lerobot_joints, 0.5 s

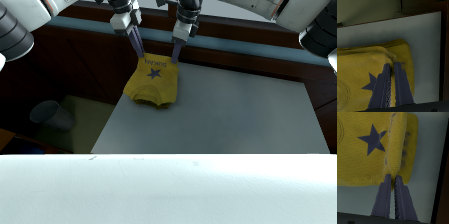R joints 95 12 -93 61 96 -79 -27, 599 -27 906, 12 17 -98, 97 -25 8, 8. L joints 94 13 -92 44 100 -85 -75, 636 119 907, 5 -16 -99, 96 -25 9, 8. Torso joints 303. Base. Head 0 60. Camera 137 0 1255, 50 0 -87, 0 -100 0
{"right_j1.pos": 95.0, "right_j2.pos": 11.8, "right_j3.pos": -93.0, "right_j4.pos": 61.0, "right_j5.pos": 96.5, "right_j6.pos": -78.7, "right_j7.pos": -27.1, "right_grip.pos": 6, "left_j1.pos": 94.2, "left_j2.pos": 13.4, "left_j3.pos": -92.0, "left_j4.pos": 43.7, "left_j5.pos": 100.0, "left_j6.pos": -85.4, "left_j7.pos": -74.5, "left_grip.pos": 6, "t1.pos": 303.4, "forward.pos": 0.0, "left.pos": 0.0, "turn_left.pos": 0.0, "pan.pos": -0.1, "tilt.pos": 60.1}

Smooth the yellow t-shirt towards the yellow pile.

{"right_j1.pos": 100.0, "right_j2.pos": 12.6, "right_j3.pos": -91.5, "right_j4.pos": 66.0, "right_j5.pos": 101.4, "right_j6.pos": -84.9, "right_j7.pos": -22.1, "right_grip.pos": 6, "left_j1.pos": 99.2, "left_j2.pos": 18.1, "left_j3.pos": -91.5, "left_j4.pos": 53.3, "left_j5.pos": 102.6, "left_j6.pos": -92.5, "left_j7.pos": -68.6, "left_grip.pos": 6, "t1.pos": 302.9, "forward.pos": 0.0, "left.pos": -0.1, "turn_left.pos": 0.0, "pan.pos": -0.1, "tilt.pos": 60.1}
